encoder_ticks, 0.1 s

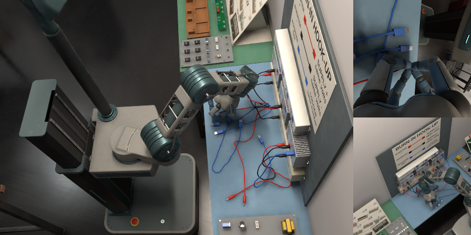R joints 18 -49 36 104 -33 65 -82, 397 172 42, -51 -4 -86, -67 65 37, 5, tips 0 -14 153, 9 0 151, 0 9 151, -13 0 153. Torso joints 528. Base. Camera 469 -579 1377, -15 48 -87, 99 3 -16
2252,1493,2455,3226,1675,2792,1112,5,0,-14,153,9,0,151,0,9,151,-13,0,153,528,0,0,2048

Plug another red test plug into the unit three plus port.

2245,1505,2438,3226,1654,2810,1129,0,0,-9,151,3,0,148,0,3,147,-2,0,147,528,0,0,2048
